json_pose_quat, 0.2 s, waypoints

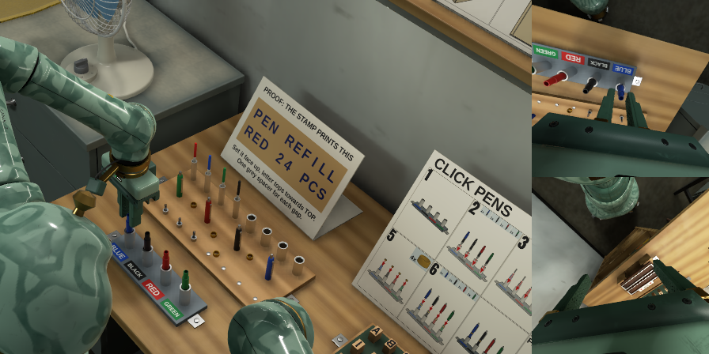R 349 7 243, 0 0 -100, 0 100 0, 110. L 241 549 93, -1 0 -100, -50 87 1, 21. Base. Camera 166 -478 1159, 22 70 -68, 97 -21 10
{"right": {"position": [0.349, 0.007, 0.243], "rotation": [0.000, 0.000, 1.000, 0.000], "gripper": 0.110}, "left": {"position": [0.241, 0.549, 0.093], "rotation": [0.006, 0.259, -0.966, -0.004], "gripper": 0.021}, "base": [0.000, 0.000, 0.000]}

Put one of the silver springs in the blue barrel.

{"left": {"position": [0.247, 0.562, 0.127], "rotation": [0.005, 0.259, -0.966, -0.004]}}
